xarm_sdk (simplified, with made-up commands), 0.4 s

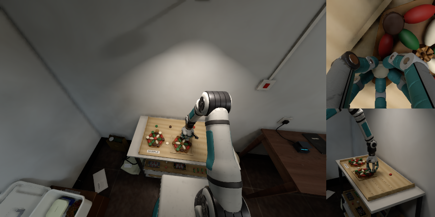R 566 38 54, 0 -1 -100, 22 98 -1, 22, tips 0 -19 146, 18 -6 146, 11 15 146, -11 16 146, -18 -6 146. Base. Camera 24 196 954, 70 7 -71, 10 -99 0
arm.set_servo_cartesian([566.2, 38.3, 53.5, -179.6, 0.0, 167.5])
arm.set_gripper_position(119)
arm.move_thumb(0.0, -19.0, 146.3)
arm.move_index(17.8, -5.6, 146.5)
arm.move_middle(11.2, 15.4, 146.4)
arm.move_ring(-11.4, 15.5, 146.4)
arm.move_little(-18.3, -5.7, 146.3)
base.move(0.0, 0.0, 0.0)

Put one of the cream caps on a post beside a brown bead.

arm.set_servo_cartesian([566.1, 39.0, 52.7, -179.6, 0.0, 167.5])
arm.set_gripper_position(130)
arm.move_thumb(0.0, -20.0, 146.3)
arm.move_index(19.0, -5.6, 146.5)
arm.move_middle(11.3, 16.6, 146.5)
arm.move_ring(-11.5, 16.7, 146.4)
arm.move_little(-19.4, -5.7, 146.2)
